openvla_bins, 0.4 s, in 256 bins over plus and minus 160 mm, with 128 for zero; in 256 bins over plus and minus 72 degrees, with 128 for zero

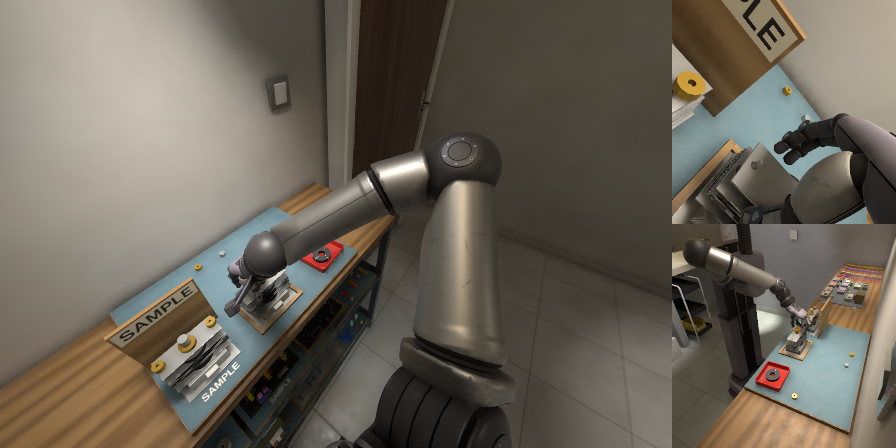R -192 144 536, 0 74 67, -80 -41 45, 51, tips 13 8 105, 20 71 105, 5 71 105, -8 34 55. Base. Camera 583, 0 -74 -67

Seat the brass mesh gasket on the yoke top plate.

141 103 128 128 128 128 56 128 140 128 128 115 128 128 115 128 128 128 128 128 128 128
